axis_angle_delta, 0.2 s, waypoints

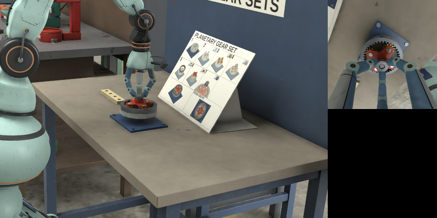R 353 -60 103, 0 -1 -100, -100 -2 0, 24, tips 0 -21 147, 17 9 147, -18 10 146. Base. Camera -443 -1565 619, 49 82 -32, 87 -50 5

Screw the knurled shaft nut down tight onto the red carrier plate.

position: 0.0 0.1 0.1; rotation: 0.00 0.00 1.00 11.6; gripper: 1.1; thumb: 0.0 -0.1 0.0; index: 0.0 0.1 0.0; middle: -0.1 0.1 0.0
